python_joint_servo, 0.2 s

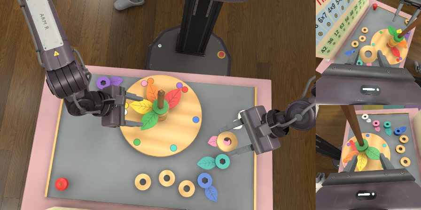R joints 99 56 -108 92 -56 42 35, 500 -171 195, -12 67 -74, 98 17 0, 68. L joints 97 55 -93 106 -49 12 83, 558 91 269, 31 -60 -74, -89 -45 0, 54. Torso joints 759. Base. Camera 676 -86 1044, -24 -3 -97, -15 99 0
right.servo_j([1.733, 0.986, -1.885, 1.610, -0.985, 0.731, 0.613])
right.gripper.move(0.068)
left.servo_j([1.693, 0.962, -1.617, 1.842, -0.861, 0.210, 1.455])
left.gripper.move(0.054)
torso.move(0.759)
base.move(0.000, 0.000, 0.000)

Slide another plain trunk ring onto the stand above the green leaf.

right.servo_j([1.731, 0.985, -1.886, 1.608, -0.984, 0.731, 0.613])
left.servo_j([1.754, 0.881, -1.560, 1.852, -0.930, 0.264, 1.504])
left.gripper.move(0.045)
torso.move(0.760)
